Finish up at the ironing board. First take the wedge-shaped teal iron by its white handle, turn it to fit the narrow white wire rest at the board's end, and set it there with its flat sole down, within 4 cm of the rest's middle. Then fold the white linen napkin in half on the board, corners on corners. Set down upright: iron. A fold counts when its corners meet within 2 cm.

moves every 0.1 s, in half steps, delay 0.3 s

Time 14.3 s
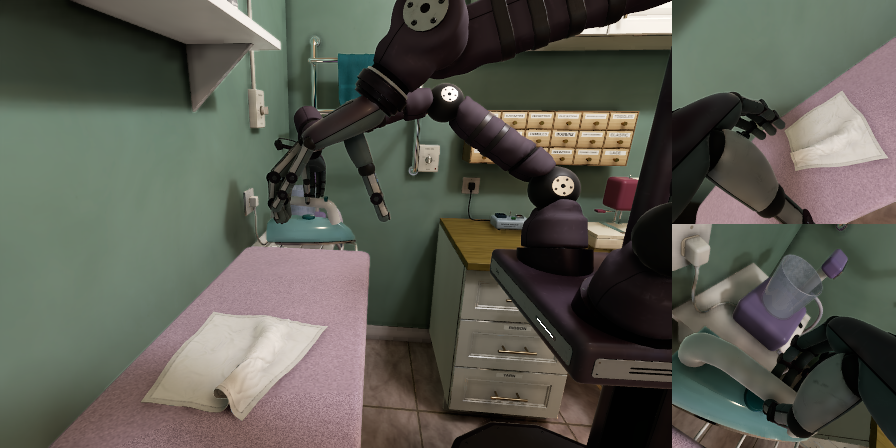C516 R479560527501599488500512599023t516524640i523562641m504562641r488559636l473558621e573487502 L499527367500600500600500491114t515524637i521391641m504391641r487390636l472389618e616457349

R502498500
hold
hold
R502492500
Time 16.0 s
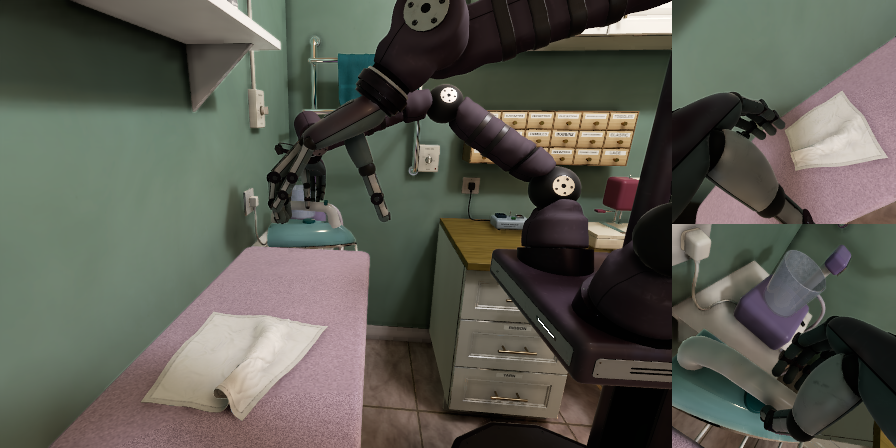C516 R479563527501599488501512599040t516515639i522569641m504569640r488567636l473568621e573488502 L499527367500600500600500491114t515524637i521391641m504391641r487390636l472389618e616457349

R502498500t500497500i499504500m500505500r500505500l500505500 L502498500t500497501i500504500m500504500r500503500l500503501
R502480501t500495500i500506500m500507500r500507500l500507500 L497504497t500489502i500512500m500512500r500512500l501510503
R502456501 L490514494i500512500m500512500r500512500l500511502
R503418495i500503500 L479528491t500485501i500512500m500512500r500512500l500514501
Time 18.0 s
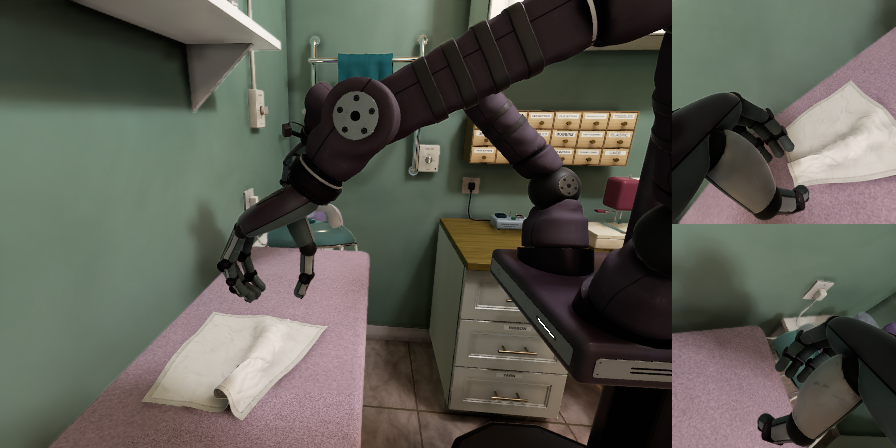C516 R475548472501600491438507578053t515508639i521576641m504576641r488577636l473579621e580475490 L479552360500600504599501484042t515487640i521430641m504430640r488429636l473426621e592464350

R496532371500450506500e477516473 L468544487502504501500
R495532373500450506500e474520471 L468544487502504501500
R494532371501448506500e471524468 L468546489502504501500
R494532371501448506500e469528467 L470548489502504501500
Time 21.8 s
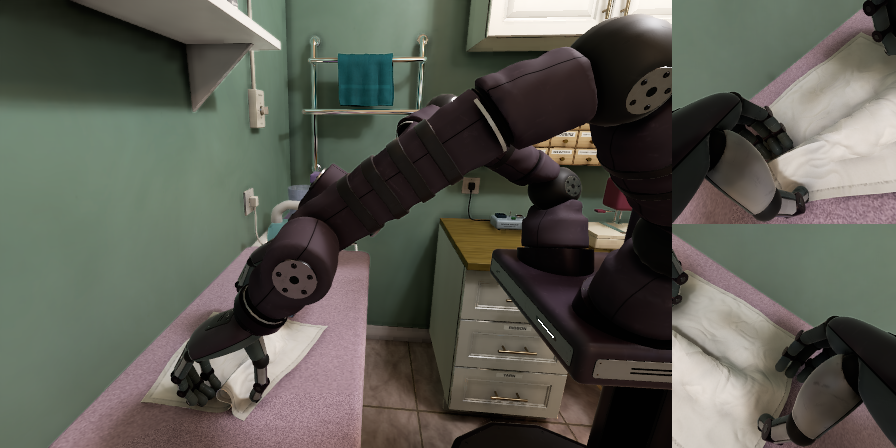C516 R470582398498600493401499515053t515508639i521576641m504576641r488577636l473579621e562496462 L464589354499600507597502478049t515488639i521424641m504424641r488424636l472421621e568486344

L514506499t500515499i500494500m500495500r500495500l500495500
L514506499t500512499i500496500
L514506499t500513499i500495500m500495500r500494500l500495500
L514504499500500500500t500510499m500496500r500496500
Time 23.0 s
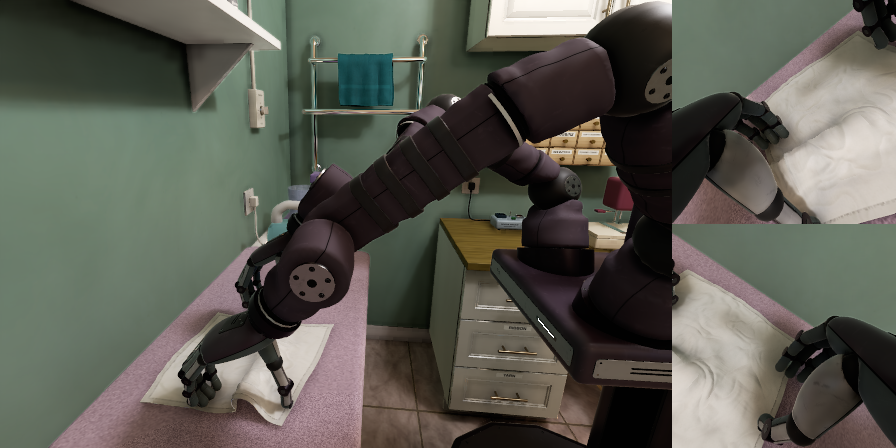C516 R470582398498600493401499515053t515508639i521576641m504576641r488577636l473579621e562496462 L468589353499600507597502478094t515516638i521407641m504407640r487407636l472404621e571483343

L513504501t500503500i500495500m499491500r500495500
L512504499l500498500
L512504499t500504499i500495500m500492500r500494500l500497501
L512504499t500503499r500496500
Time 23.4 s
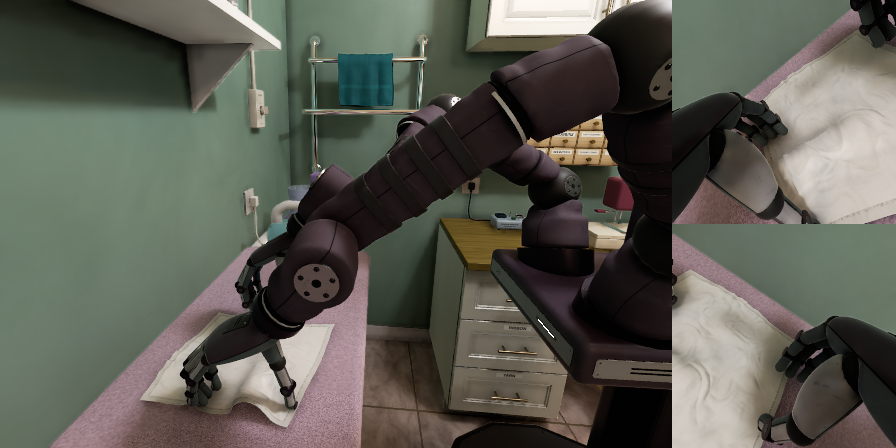C516 R470582398498600493401500515053t515508639i521576641m504576641r488577636l473579621e562496462 L470589353499600507597502478103t515518639i521402641m504397640r487402636l472399621e571483343

L514504499t500505498i500494499m500493500r500495500l500495498
L514504499i500496500m500495501l500496498
L515504500t501506498i500495500m500494500r500495500l500494497
L513504501m500496500
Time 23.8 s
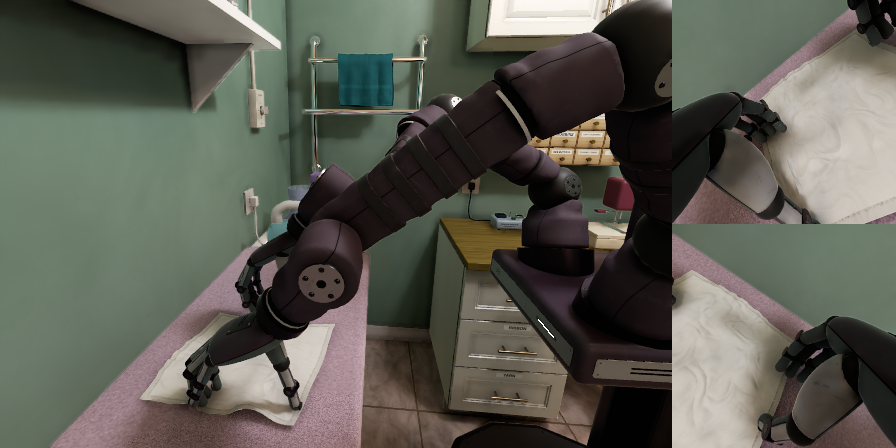C516 R470582398498600493401499515053t515508639i521576641m504576641r488577636l473579621e562496462 L471589353500600507598502478111t515519639i521397641m504390640r487395636l472395621e572482343

L511504501t500503499m500498500
Lt500501500m500501501
Lt500499500m500503501
L505502503t500499501m500505502
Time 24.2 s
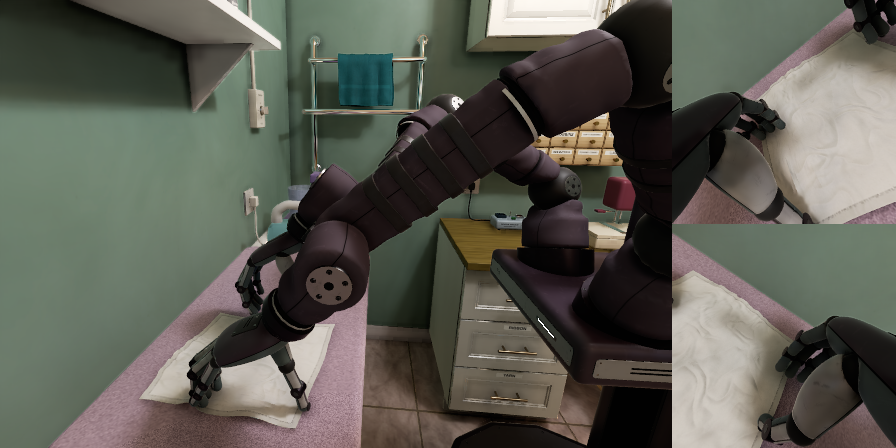C516 R470582398498600493401499515053t515508639i521576641m504576641r488577636l473579621e562496462 L473589352499600507597502478114t516525637i521391641m504385640r487390636l472389618e573481342

Lm500506501
Lt499500500m500507501
Lm500508501
L505492503m500508502
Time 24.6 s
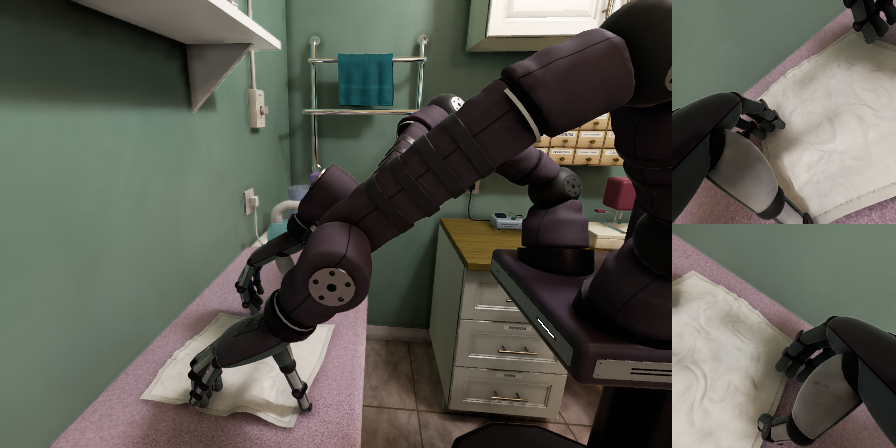C516 R470582398498600493401500515053t515508639i521576641m504576641r488577636l473579621e562496462 L473589352499600507597503478114t516525637i521391641m504384640r487390636l472389618e573481342

L505482503t500493502i500503500m500510501r500503500l500503501
L505478503t500481503i500512500m500516501r500512500l500511502
R504498501 L503476503i500512500
R506500500 L500478502t500487501i500512500m500511500r500511500l500514501
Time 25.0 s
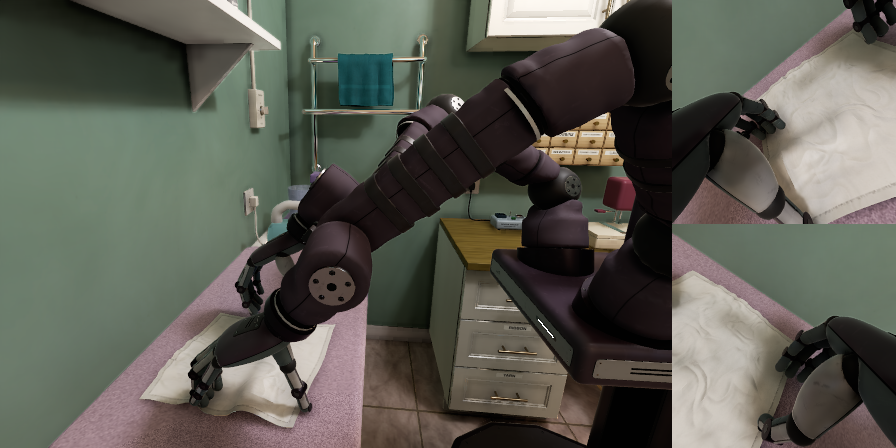C516 R470582398498600493401500515053t515508639i521576641m504576641r488577636l473579621e562496462 L473589352499600507597503478114t515525637i521391641m504389641r487390636l472389618e573481342

R508502500500502500500 L499478502t500491500i500512500m500512500r500511500l500513500
R509502502 L494480501t500492499i500512500m500512499r500512500l500512500
R509502502500504500500 L492480502t500491500i500512500m500512500r500512500l500512500
R509502502 L488484501t500495500i500512500m500512500r500512500l500505500
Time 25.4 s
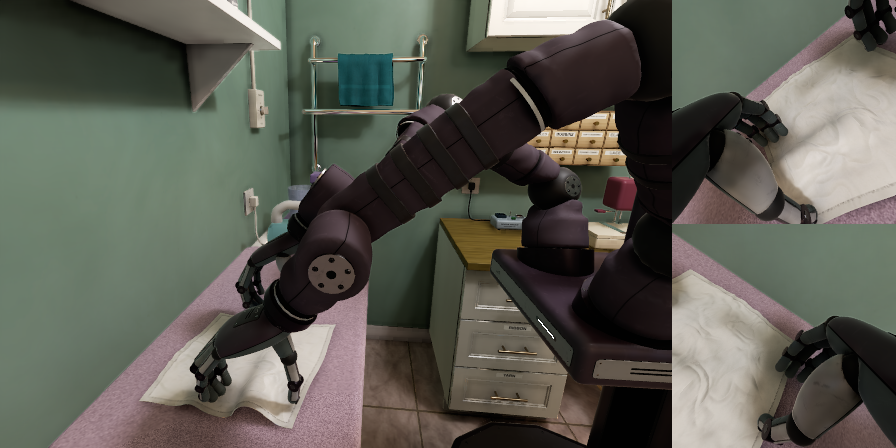C516 R471582398498600493401500515053t515508639i521576641m504576641r488577636l473579621e562496462 L473586352500600507597502478085t515505640i521406641m504406641r487404636l472405621e575480342

R508504500498504500500 L486488501i500505500m500505500r500505500l500505500
R508504500 L484492502501498498500i500505500m500504500r500505500l500503500
R508504500 L482496502i500502500r500503500
R506504500500502500500 L482496502t500498500m500502500
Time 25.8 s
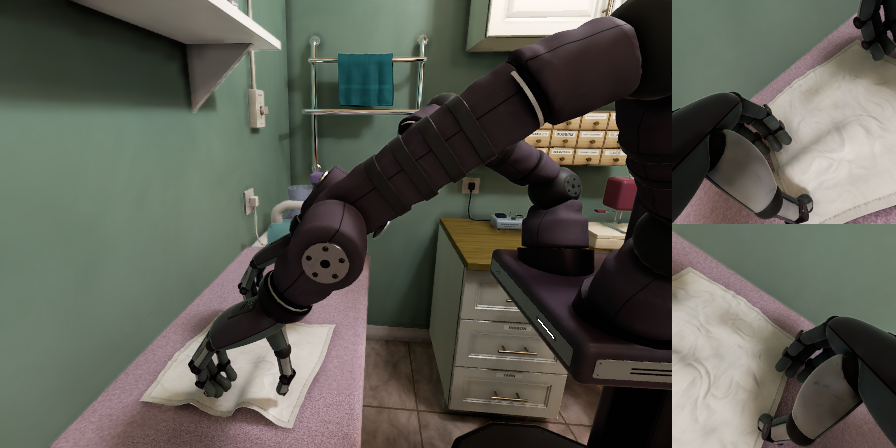C516 R472583398498600493401500517053t515508639i521576641m504576641r488577636l473579621e563496462 L471583352500600507597502478059t515496640i521422641m504422641r487420636l472418621e575480342

R506504500 L480496503
R506506500500504500500 L482498502t500488499i500507499m500504499
R506506500 L482500502t500498500i499500500m500501500
R506506500 L482504502i500499500
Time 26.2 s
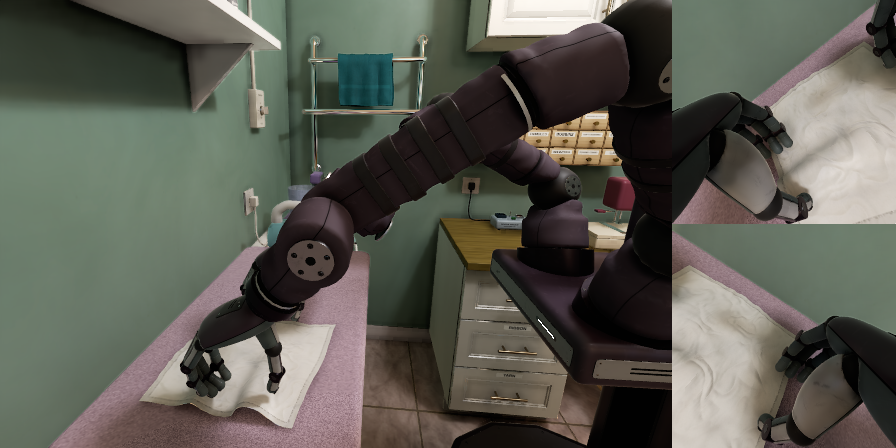C516 R473584398498600492402500518053t515508639i521576641m504576641r488577636l473579621e563496462 L468583352501600508598501479056t515495640i521424641m504424641r487423636l472420621e573481343

R504506501500502500500 L484506502m500498500
R504506501 L488510503
R502506501500502500500 L492514502500498500500
R502506501 L494516501
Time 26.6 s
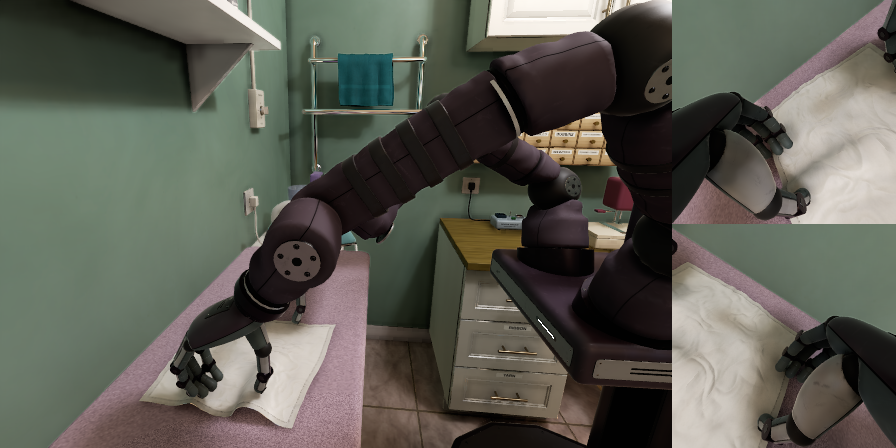C516 R473585398498600492402500520053t515508639i521576641m504576641r488577636l473579621e563496461 L465583352501600508598501479052t515492640i521425641m504425641r487423636l472420621e570484343

R502506501 L499518502
R503506503 L500516502500500500500
L502512501
R503502503
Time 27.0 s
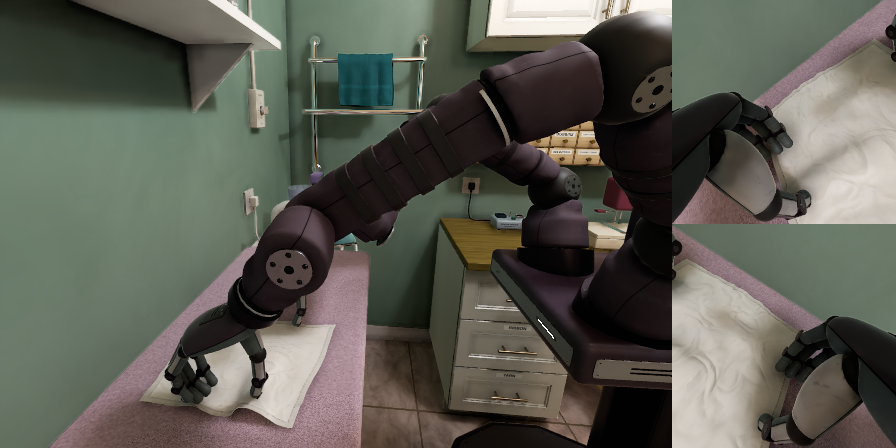C516 R473587398498600492402500521053t515508639i521576641m504576641r488577636l473579621e562496461 L464586352501600508598501479053t515492640i521425641m504424640r487423636l472420621e569485343

R502500501 L502502501
hold
hold
hold
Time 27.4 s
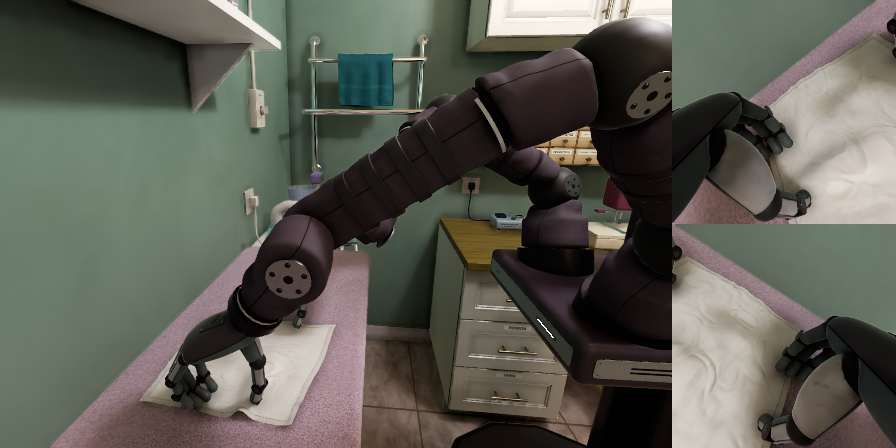C516 R473587398498600492402500521053t515508639i521576641m504576641r488577636l473579621e562497461 L463588352501600508598501479053t515492640i521425641m504424640r487423636l472420621e568486343

hold
R500500502499500502500 L499500502
R497502503 L497502503
R497504503 L495506503
R497506503 L497506505
R500506502 L501508504
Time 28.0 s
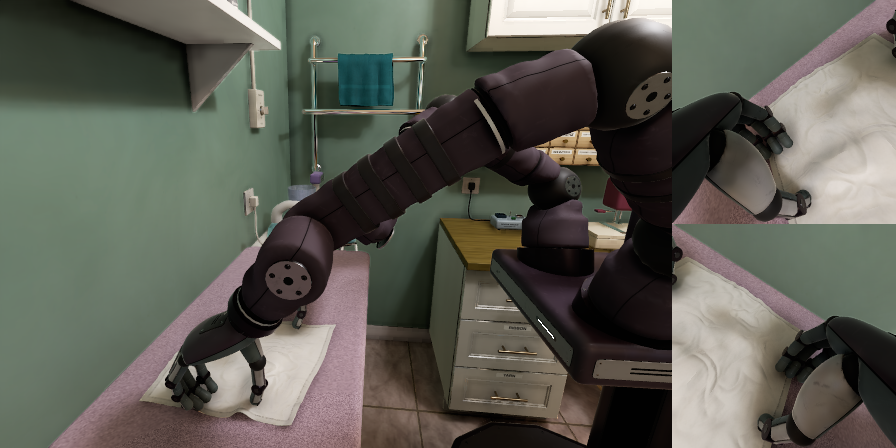C516 R473588397498600492402499521053t515508639i521576641m504576641r488577636l473579621e562497461 L463588352501600508598501479053t515492640i521425641m504424640r487423636l472420621e568486343

R500508502 Lt500498499
R502506501
R502506501 L500506502t500497499m500499501
hold
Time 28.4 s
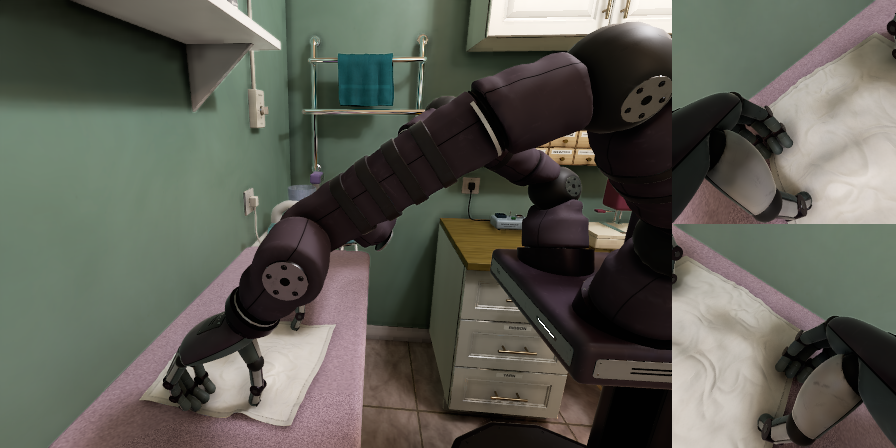C516 R473589398497600492402499521052t515508639i521576641m504576640r488577636l473579621e562497461 L463589353501600508598500479054t515494640i521425641m504425640r487423636l472420621e567487343

Li500501500r500506500l500506500
Lt500495500i500504499m500500501l500507500
Lt500491500i500506499m500501500
Lt500493500i500504499r500502500
Rm499500501 Lt500495500m500501500r500502500l500502500
Lt500498500r500503500
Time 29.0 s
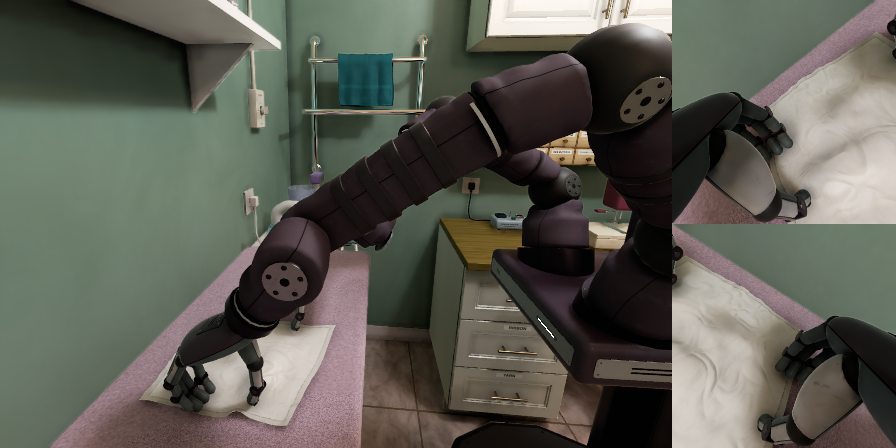C516 R472589398497600492402499521053t515508639i521576641m504576640r488577636l473579621e562498460 L462589353501600508598501479051t515492639i521426640m504425640r487428636l472425621e566488343

L503504503i500499501l500502500
Rt501500501 Lt500499500m500502501l500502500
L503504503500500498500r500501500
R502504501
Rm500501501 Li500501500r500501500l500501500
Lr500501500
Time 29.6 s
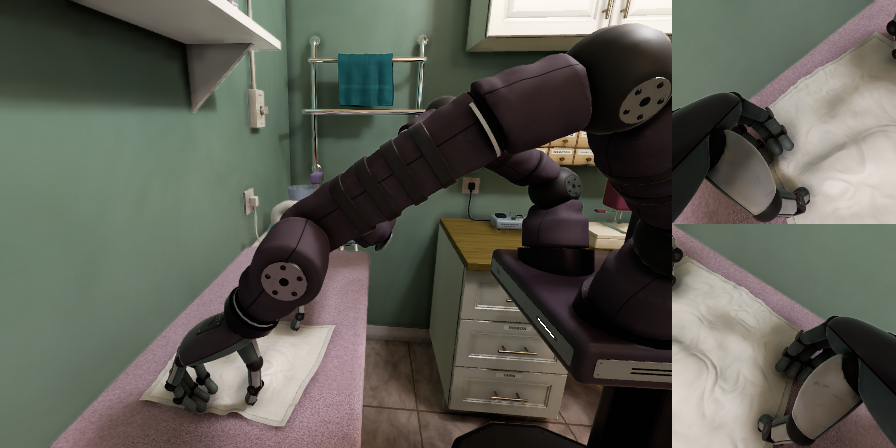C516 R472589398497600492402499520053t514508639i521576641m504576640r488577636l473579621e562498460 L462589353501600508598501479047t515489639i521429640m504426640r487432636l472429621e566488343

Ll500501500
Lr500501500
Rt502500500 Lm500501500l500501500
Rm501502501
Rt502500499
Lm500501501
Rt501503499i500496499m500497500r500497500l500497500 Lt500499500i500501500
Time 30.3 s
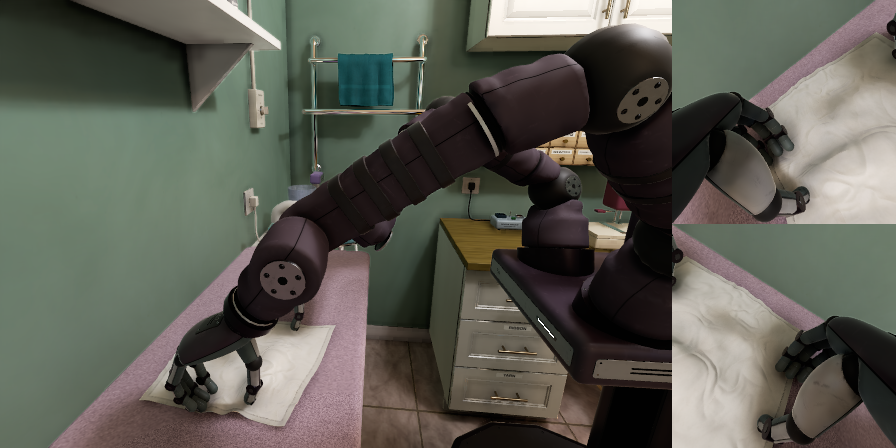C516 R472588398497600492402499520053t515508640i521576641m504575641r488577636l473579621e562498460 L462589353501600508598500479045t515488639i521430640m504428640r487434636l472431621e566488344

R504504501t499503500i500494500m500495500r500495500l500495500 L504506501t500493499i500504499m500503500
Lt501485498i499508498m500505499
R504506501t499503500i500496500m500495500r500495500l500495500 L506508500t501479497i499511498m500507499r500501500l500501500
Ri500495500m500495500r500495500l500495500 Lt501482497i499510498m500507499r500503500l500503500
Rt499503500i500495500m500495500l500495500 Lt501487497i500509498m500507499r500505500l500505500
Rt499504500i500495500r500495500l500495500 Lt501491498i500509498m500507500r500506500l500506500
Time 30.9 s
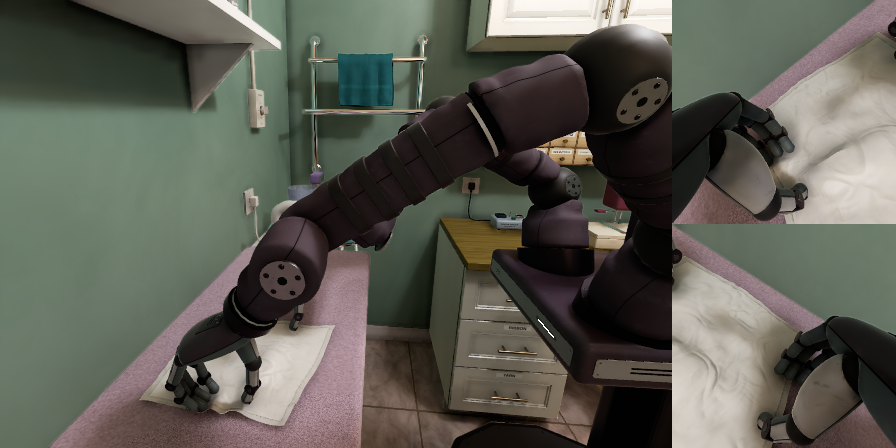C516 R472589398497600492402498521047t516510639i521571641m504572640r488573636l473575621e562498460 L462589353501600508598500479036t515482639i521434639m504429639r487434636l472432621e566488344

Rt499505500i500495500m500496500r500496500l500495500 L504506499t500494499i500507499m500507500r500506500l500506500
R502508501i500495500m500496500r500496500l500495500 L504508499t500494499i500506499m500505500r500505500l500505500
Rt500506500i500495500m500496500r500496500l500495500 Lt500493499i500506499m500505500r500504500l500504500
Ri500495500m500496501r500496500l500495500 Li500506499m500505500r500504500l500504500
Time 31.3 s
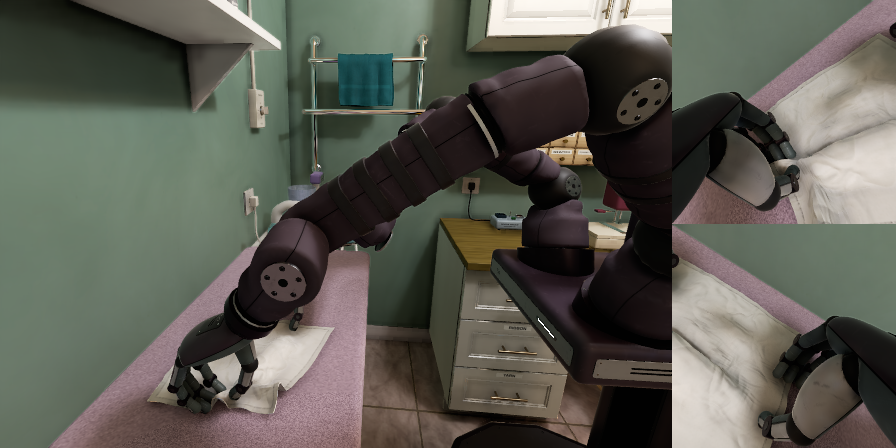C516 R472589398497600492402499521040t515511639i521565641m504567640r488567636l473569621e562498460 L462589353501600508598500479009t516464635i520444637m504438638r487439636l472436621e566488344

R503506503t500501500i500494499m500496500r500496500l500495500 Lt501492498i499507499
Ri500494499m500496500r500496500l500494500 Lt501492498i499507499m500505500r500503500l500503500
Ri500494500m499495500r500496500l500494500 Lt501491497i499508498r500503500l500503500
Rr500496500l500494500 Lt501490497m500505499r500503500l500503500
